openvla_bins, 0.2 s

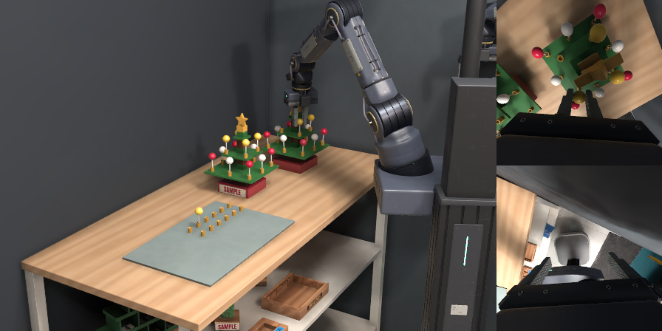R 769 -282 2462, 0 94 35, 100 3 -7, 110. L 182 -153 2613, -2 90 43, 95 -13 30, 23. Base. Camera 962, 0 -94 -35

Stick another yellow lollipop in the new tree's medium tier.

128 128 128 128 128 128 255 128 128 128 128 128 128 86 128 128 128
